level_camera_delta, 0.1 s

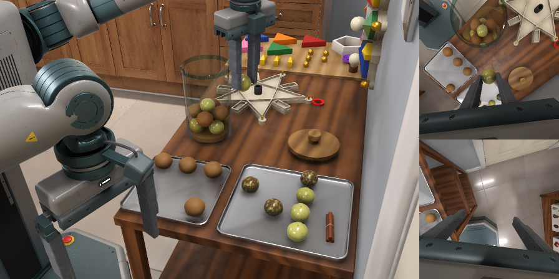R -160 470 401, 0 100 0, -67 0 -74, 128. L 57 423 850, -1 100 3, 79 -1 61, 36. Base. Camera 636, -3 56 83, 100 5 0

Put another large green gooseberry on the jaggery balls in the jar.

R500500500 L463470549502507502498 B500500500
